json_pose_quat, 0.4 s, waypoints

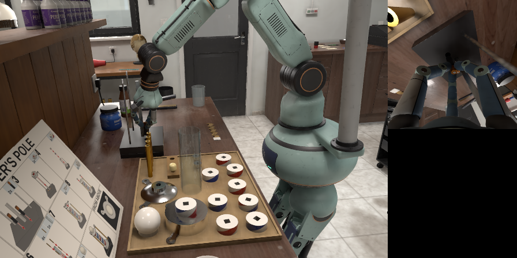R 540 -21 108, 18 -25 -95, 52 -79 31, 9, tips 0 -11 146, 11 6 146, -11 7 146. Base. Camera 454 982 494, -8 -92 -39, -99 10 -3
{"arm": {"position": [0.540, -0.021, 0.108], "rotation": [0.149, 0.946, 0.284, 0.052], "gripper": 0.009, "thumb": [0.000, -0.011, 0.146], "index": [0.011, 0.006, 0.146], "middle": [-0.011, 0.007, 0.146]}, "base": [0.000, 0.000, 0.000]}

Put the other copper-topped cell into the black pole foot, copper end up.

{"arm": {"position": [0.541, -0.024, 0.092], "rotation": [0.158, 0.944, 0.285, 0.047], "gripper": 0.000, "thumb": [0.000, 0.000, 0.140], "index": [-0.004, -0.002, 0.137], "middle": [0.003, -0.001, 0.137]}}
